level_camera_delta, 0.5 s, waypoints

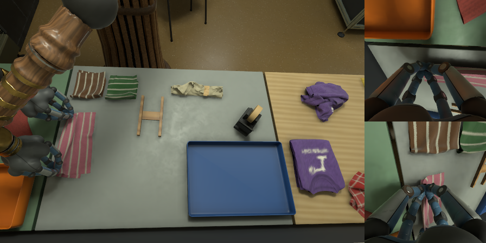R -418 752 325, 38 93 -1, 66 -27 -70, 0, tips 0 -10 180, 11 0 181, 1 10 181, -11 -2 180. L -419 750 108, 16 97 -17, -69 23 68, 4, tips 0 12 180, 10 3 180, 1 -12 180, -10 -4 179. Base. Camera 800, 6 93 37, 100 -7 0

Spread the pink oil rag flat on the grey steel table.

R504455500500500516499t500527482i461499471m499461469r537502471 L504455500506500506496t500474482i463497472m499537472r535504474 B500500500
